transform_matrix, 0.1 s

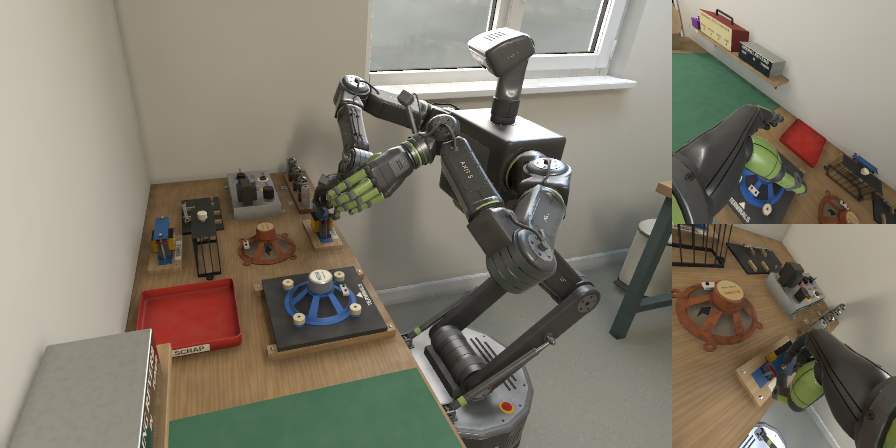R 455 -114 89, 0 -1 -100, 43 -90 1, 8, tips 18 30 106, 18 63 107, 6 43 69, -10 41 60, -22 40 55. L 499 174 322, 66 -51 -56, -61 -79 1, 96, tips 15 12 123, 21 -106 124, 4 -106 125, -13 -107 122, -28 -104 102. Base. Camera 751 970 698, -25 -84 -49, -96 28 2
right matrix: 0.901 0.433 -0.005 0.455 0.433 -0.901 -0.009 -0.114 -0.008 0.006 -1.000 0.089; gripper: 0.008; thumb: 0.018 0.030 0.106; index: 0.018 0.063 0.107; middle: 0.006 0.043 0.069; ring: -0.010 0.041 0.060; little: -0.022 0.040 0.055
left matrix: 0.446 -0.607 0.658 0.499 -0.333 -0.795 -0.508 0.174 0.831 0.008 -0.556 0.322; gripper: 0.096; thumb: 0.015 0.012 0.123; index: 0.021 -0.106 0.124; middle: 0.004 -0.106 0.125; ring: -0.013 -0.107 0.122; little: -0.028 -0.104 0.102
base: 0.000 0.000 0.000

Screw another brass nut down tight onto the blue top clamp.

right matrix: 0.802 0.597 -0.004 0.456 0.597 -0.802 -0.010 -0.114 -0.010 0.006 -1.000 0.089; gripper: 0.007; thumb: 0.018 0.031 0.106; index: 0.018 0.063 0.108; middle: 0.006 0.044 0.073; ring: -0.010 0.040 0.064; little: -0.021 0.039 0.058
left matrix: 0.447 -0.607 0.657 0.499 -0.334 -0.795 -0.507 0.174 0.830 0.007 -0.558 0.322
base: 0.000 0.000 -0.001
